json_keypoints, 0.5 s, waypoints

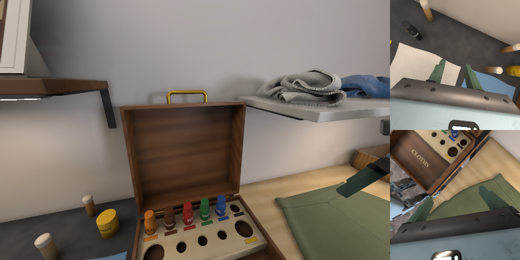R 350 -336 179, 21 40 -89, 88 -47 -1, 110. L 415 435 124, 48 12 -87, 26 -97 1, 45. Base. Head -9 20. Camera 237 -14 395, 93 -14 -34, -15 -99 0
{"right": {"points": [325.0, -383.9, 285.8, 292.9, -305.0, 179.2, 407.4, -366.5, 178.4]}, "left": {"points": [357.8, 421.0, 228.0, 423.6, 403.6, 124.0, 406.8, 466.2, 123.2]}, "base": [0.0, 0.0, 0.000], "head": [-0.149, 0.350]}

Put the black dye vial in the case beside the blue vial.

{"right": {"points": [325.3, -384.1, 285.7, 293.1, -305.2, 179.0, 407.6, -366.8, 178.2]}, "left": {"points": [363.0, 525.6, 219.4, 429.0, 508.9, 115.4, 411.8, 571.4, 114.7]}, "base": [0.2, -0.4, 0.000]}
